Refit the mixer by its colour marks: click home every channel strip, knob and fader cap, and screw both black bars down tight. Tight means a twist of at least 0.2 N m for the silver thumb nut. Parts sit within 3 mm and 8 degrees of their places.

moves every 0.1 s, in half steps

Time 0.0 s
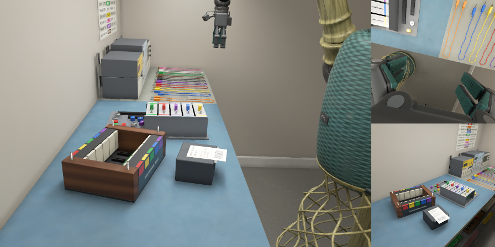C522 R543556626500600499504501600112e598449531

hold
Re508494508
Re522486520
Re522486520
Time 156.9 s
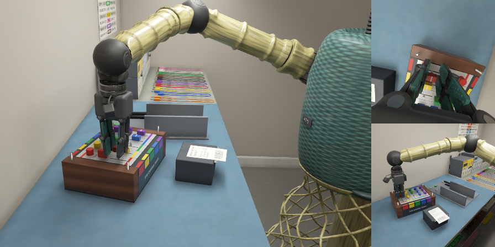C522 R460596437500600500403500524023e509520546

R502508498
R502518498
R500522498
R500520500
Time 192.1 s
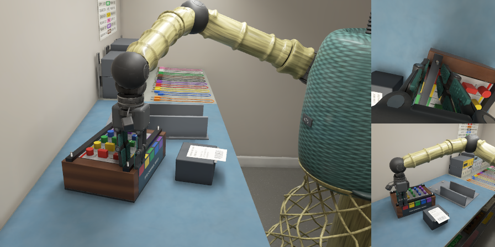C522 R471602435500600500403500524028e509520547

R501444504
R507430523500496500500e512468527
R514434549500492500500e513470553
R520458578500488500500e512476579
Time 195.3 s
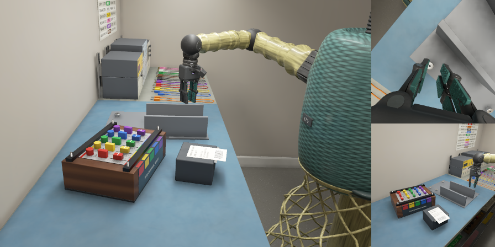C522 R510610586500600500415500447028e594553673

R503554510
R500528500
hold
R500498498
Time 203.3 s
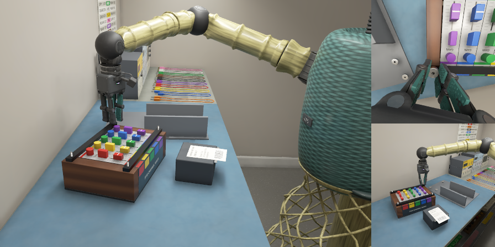C522 R445598497500600501450500413020e515526594

R500502502500608500500
R500502502500608500500e505482495
R500502502500608500500
R500502502500608500500e505480495
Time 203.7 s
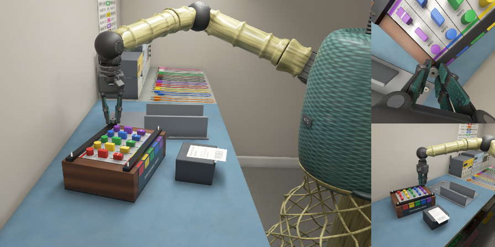C522 R445598497500600501403501474020e516522592

R500502502500608500500
R500502502498606500500e505476491
R500502502498606500500
R500502502500608500500e507476491
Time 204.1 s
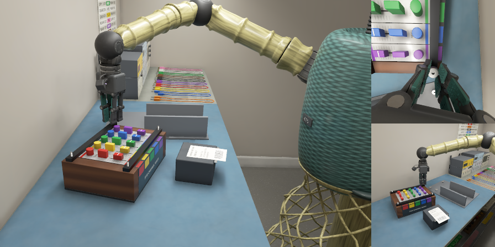C522 R445598497500600500419500558020e517517591

R500502502500608500500
R500502502500608498500e509472489
R500502502500608498500
R500502502500608498500e508472485
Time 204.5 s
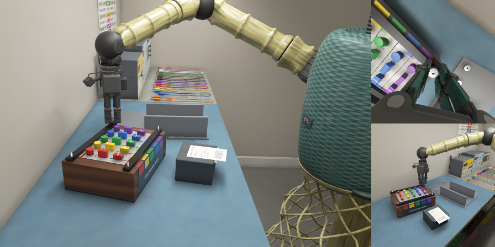C522 R445598497500600500485500599020e519510588

R500502502500608500500
R500502502500608500500e510468483
R500502502500610498500
R500502502500612500500e513464476
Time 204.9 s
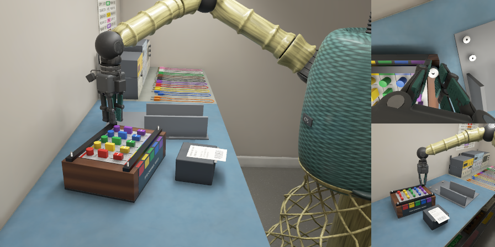C522 R445598497500600499552500585020e521503583

R500502502500612500500
R500502502500612500500e514462470
R500502502500614500500
R500502502500612500500e517460461
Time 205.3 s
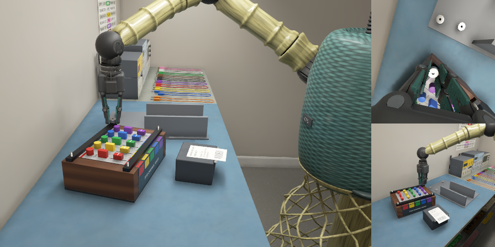C522 R445598497500600499600500509020e524495576

R500502502500604500500
R500502502500568500500
Re503492492
hold
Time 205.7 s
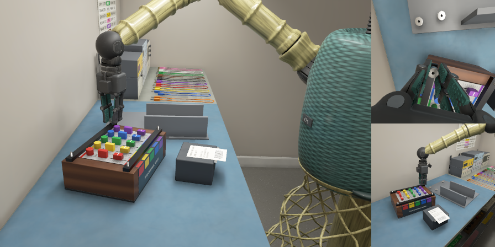C522 R445598497499600499595500469020e527490571

hold
R500502502502454500510
R500502502502408500508e485534538
R500500502500390500500
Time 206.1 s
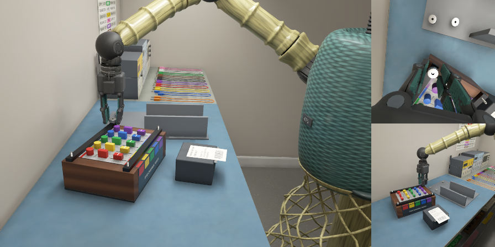C522 R445599498500600500599500512028e525493575

R500500500500390500500e485542540
R502498498500390500500
R500500498500390500500e486542532
R500500500500390500500
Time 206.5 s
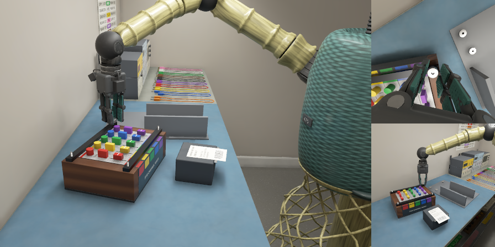C522 R445598498500600499558500581028e522502582

R500500500500390500500e488540528
R500500498500392502500
R500500500500394502500e488534520
R502500500502394500500
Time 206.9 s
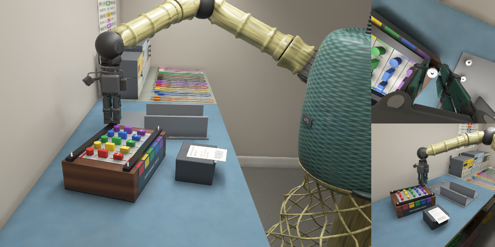C522 R445598498500600500482501598028e519510588

R502500500500394500500e490534515
R500500498500396500500
R500500500500396500500e492532513
R500500498500396500500
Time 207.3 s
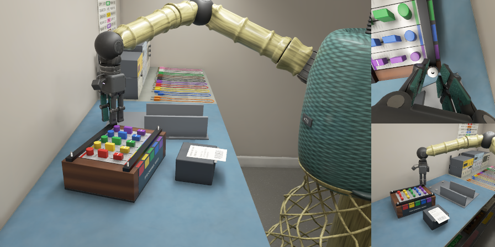C522 R445598498501600500418501557028e518516590

R500500498500396500500e494528513
R500500500500394502500
R502500500500394502500e493526511
R502500500502394500500
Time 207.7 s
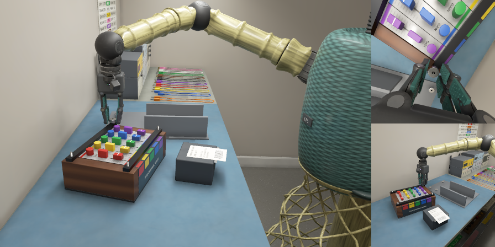C522 R445598498500600500402501482028e516522593

R500500498502394500500e495524507
R500500498500396500500
R502500500500394500500e495526509
R500498500500394500500
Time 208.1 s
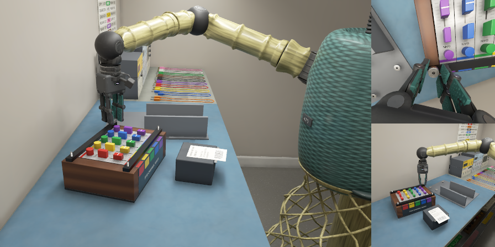C522 R445598498500600501443501418028e515527594

R500502500500396500500e497522508
R500500498500394502500
R502500500500396502500e497520506
R502498500500396500500
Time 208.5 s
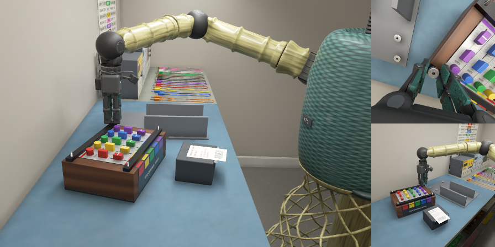C522 R445598498499600500518501402028e515530596

R500502500500394500500e497520506
R500498498500400500500
R502500498500438500500e496514501
R502500498500478500500
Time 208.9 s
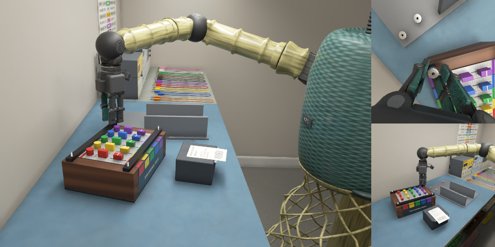C522 R445598498500600500568500426028e514534596

hold
hold
R500498500
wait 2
R500498498
hold
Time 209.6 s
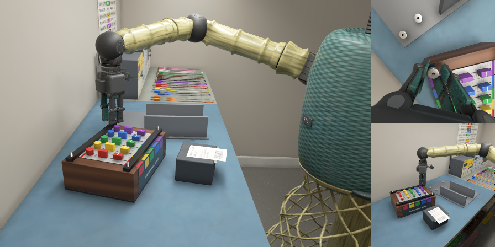C522 R445598498500600500568500427028e514534596

hold
hold
R500500500500544500472
R500500500500588500500e501486496
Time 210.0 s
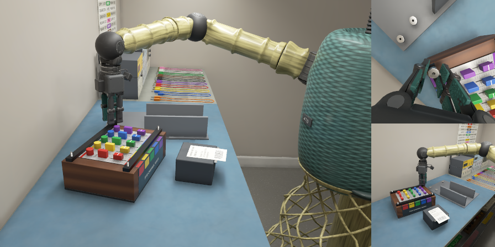C522 R445598497500600500551500414022e514533596

R502498498500604500500
R500500500500606500500e503482496
R500500500500606500500e503484496
R500500500500608500500
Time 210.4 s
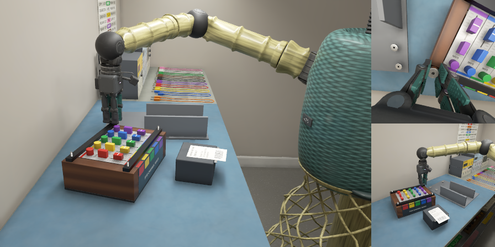C522 R445598497500600500475500403020e515529595

R500500500500608500500e503482494
R500500500500608498500
R500500500500606498500e503482494
R500500500500606500500
